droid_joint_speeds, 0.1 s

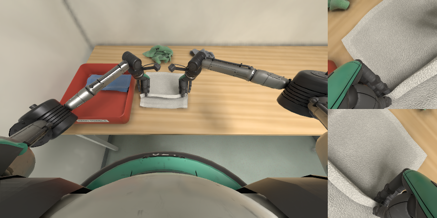R joints 70 36 -87 85 67 -68 46, 486 -107 840, -45 0 -89, 88 13 -45, 2, tips 16 34 126, 22 51 126, 4 53 126, -13 47 122, -27 49 109. L joints 47 27 -54 84 46 -83 35, 492 101 841, -44 0 -90, -89 14 44, 0, tips 15 -35 125, 22 -50 126, 4 -50 125, -12 -47 122, -28 -49 110. Torso joints 315. Base. Head 0 57. Camera 94 0 1354, 49 0 -87, 0 -100 0

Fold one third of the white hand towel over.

[-0.02, -0.05, 0.00, -0.09, 0.04, 0.00, -0.06, 1.00, 0.000, 0.000, 0.000, 0.000, 0.000, 0.000, 0.000, 0.000, 0.000, 0.000, 0.000, 0.000, 0.000, 0.000, 0.000, 0.01, -0.04, 0.00, -0.11, 0.02, 0.02, -0.05, 1.00, 0.000, 0.000, 0.000, 0.000, 0.000, 0.000, 0.000, 0.000, 0.000, 0.000, 0.000, 0.000, 0.000, 0.000, 0.000, 0.000, 0.000, 0.000, 0.00, 0.00, 0.00]
